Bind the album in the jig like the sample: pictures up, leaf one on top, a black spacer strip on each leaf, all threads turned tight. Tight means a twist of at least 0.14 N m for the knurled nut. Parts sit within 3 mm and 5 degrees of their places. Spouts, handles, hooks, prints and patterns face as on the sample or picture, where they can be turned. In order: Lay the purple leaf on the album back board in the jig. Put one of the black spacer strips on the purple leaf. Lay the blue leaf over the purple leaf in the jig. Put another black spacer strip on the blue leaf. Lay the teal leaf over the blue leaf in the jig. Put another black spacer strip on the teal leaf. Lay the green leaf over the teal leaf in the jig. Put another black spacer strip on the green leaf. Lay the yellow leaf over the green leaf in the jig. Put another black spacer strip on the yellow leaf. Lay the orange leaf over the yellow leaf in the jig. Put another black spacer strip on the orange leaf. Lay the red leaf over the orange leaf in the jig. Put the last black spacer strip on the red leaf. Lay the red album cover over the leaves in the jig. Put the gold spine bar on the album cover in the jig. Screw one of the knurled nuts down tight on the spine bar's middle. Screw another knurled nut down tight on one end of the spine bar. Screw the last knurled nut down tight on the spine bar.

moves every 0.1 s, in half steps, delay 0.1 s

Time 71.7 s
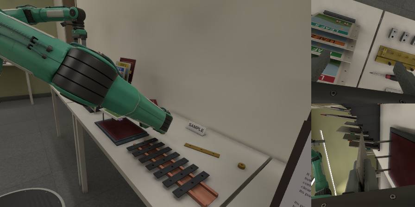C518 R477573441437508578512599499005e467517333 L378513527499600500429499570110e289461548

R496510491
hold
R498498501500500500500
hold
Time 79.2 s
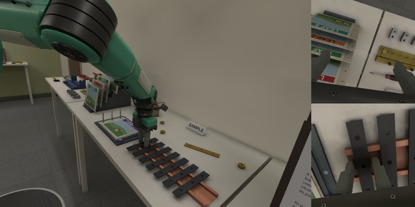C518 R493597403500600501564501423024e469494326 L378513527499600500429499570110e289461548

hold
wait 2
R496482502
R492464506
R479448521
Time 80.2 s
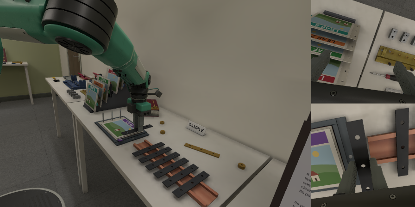C518 R485583413500600501564501423023e469491327 L378513527499600500429499570110e289461548

R436490575
R432496576
R432496576e519504577
R431498574e517498583
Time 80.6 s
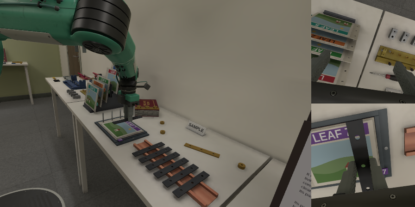C518 R471581429500600500564500423023e474491340 L378513527499600500429499570110e289461548

R433498574
R436498575
R440496570502500499500
R452498553
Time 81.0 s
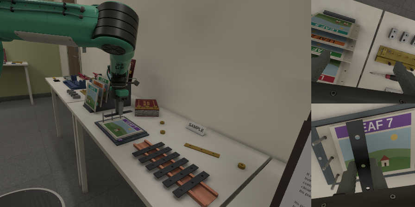C518 R455581447500600500564500423023e477492362 L378513527499600500429499570110e289461548

R467498533
R483498517
hold
hold
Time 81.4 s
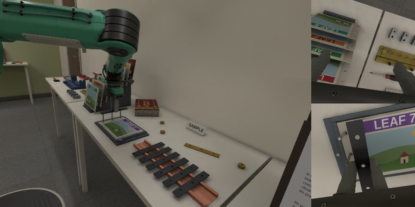C518 R451581452500600501564500423023e476493368 L378513527499600500429499570110e289461548

hold
hold
hold
R489500510
R479502521
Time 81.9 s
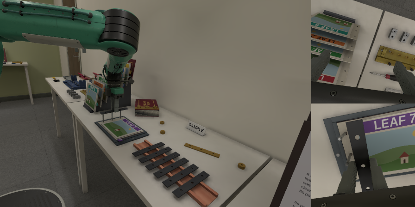C518 R451581452500600501564501423023e476493368 L378513527499600500429499570110e288461548

R473504528e497500541
R476506524
R485508516
R495512503501498502500
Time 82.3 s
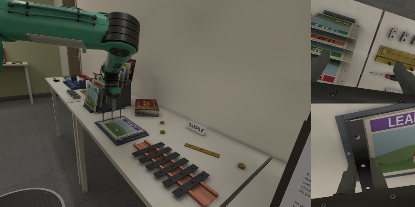C518 R446582458500600500564500423023e476493375 L378513527499600500429499570110e289461548

R497512499
R499510498500500500500
R499510498
R497510499
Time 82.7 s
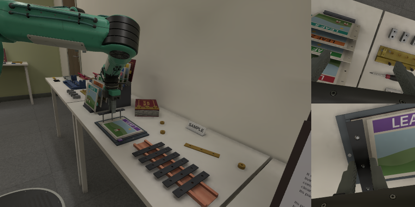C518 R446585458499600500564501423023e476495376 L378513527499600500429499570110e288461548

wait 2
R499498498
hold
R499500498
R499512498498500501500
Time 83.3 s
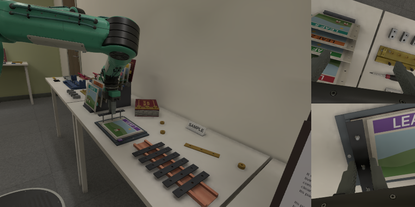C518 R446586458499600500564501423023e476496376 L378513527499600500429499570110e288461548

R499524498499500503500
R499534498499500503500
R499536498499500503500
R497526499
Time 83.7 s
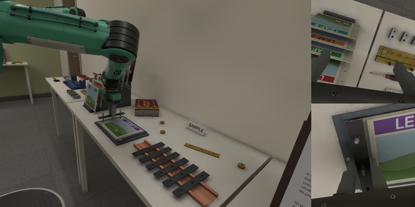C518 R446591458498600499564501423023e475499377 L378513527499600500429499570110e288461548

R497516499501500502510
R499506498500500500508
hold
hold
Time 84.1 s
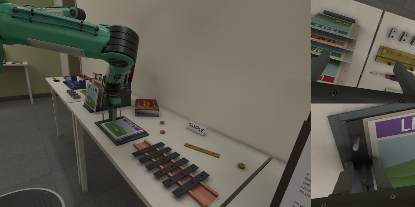C518 R446596458497600499564501423031e475501378 L378513527499600500429499570110e288461548

hold
hold
R497476499
R497450499502500499500
R501422502505498497500e507456486
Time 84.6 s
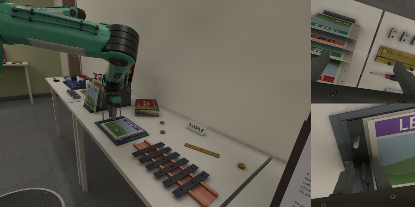C518 R446593458497600499564501423031e475500378 L378513527499600500429499570110e288461548

R503406505510496498500
R507420523522486501500
R510448540535474504500
R511466548542468505500
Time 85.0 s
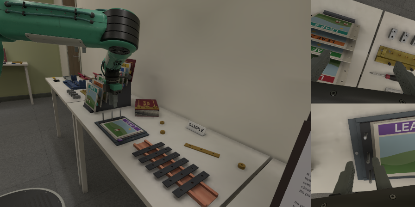C518 R447576462497599512570510429031e476492372 L378513527500600500429499570110e288461548

R512470550545468506500
R510468549546470505500
R507466548546470505500
R507464548545468506500
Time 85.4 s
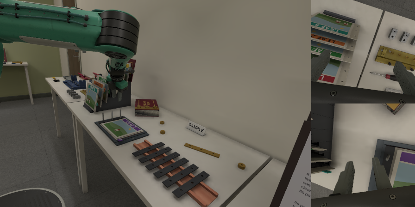C518 R449569473487590542583533455031e476494363 L378513527499600500429499570110e288461548

R509464547546468505500
R510462549548470504500
R509462547547472502497
R507460548547472502500
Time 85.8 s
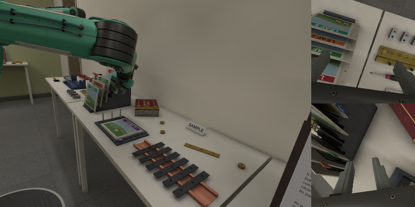C518 R452561484471570566588546489031e476500357 L378513527499600500429499570110e288461548

R508458549547472502497
R508456549549474501500
R510456549551474500496
R507456548551476500500
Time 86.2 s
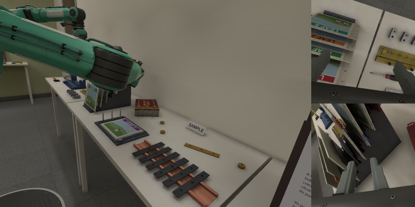C518 R454552495456543579586545523021e473515358 L378513527499600500429499570110e288461548

R507454548551476500497
R509454547550478499500
R510456544548480499500
R505466533539484499500
